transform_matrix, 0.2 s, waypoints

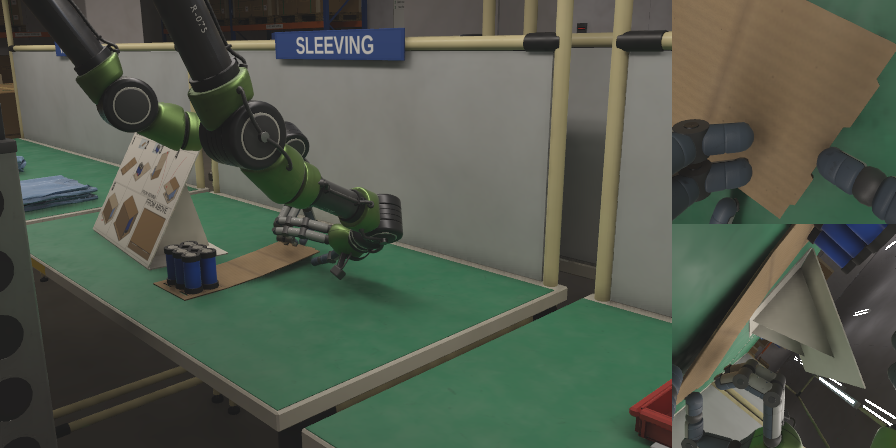R 512 -43 71, -26 95 -17, -72 -7 70, 126, tips 0 -75 146, 12 74 146, -12 74 146. L 589 55 30, -24 -6 -97, 94 25 -25, 35, tips 0 27 129, 12 -25 130, -12 -25 130. Base. Camera -428 -1075 485, 69 68 -26, 70 -72 -3
right matrix: -0.649 -0.716 -0.257 0.512 -0.300 -0.070 0.951 -0.043 -0.699 0.695 -0.169 0.071; gripper: 0.126; thumb: 0.000 -0.075 0.146; index: 0.012 0.074 0.146; middle: -0.012 0.074 0.146
left matrix: -0.254 0.937 -0.242 0.589 0.967 0.246 -0.062 0.055 0.001 -0.250 -0.968 0.030; gripper: 0.035; thumb: 0.000 0.027 0.129; index: 0.012 -0.025 0.130; middle: -0.012 -0.025 0.130
base: 0.000 0.000 0.000

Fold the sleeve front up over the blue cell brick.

right matrix: -0.649 -0.716 -0.257 0.512 -0.300 -0.069 0.951 -0.028 -0.699 0.695 -0.170 0.070
left matrix: -0.254 0.935 -0.245 0.583 0.967 0.247 -0.062 0.055 0.003 -0.253 -0.967 0.056; gripper: 0.032; thumb: 0.000 0.025 0.128
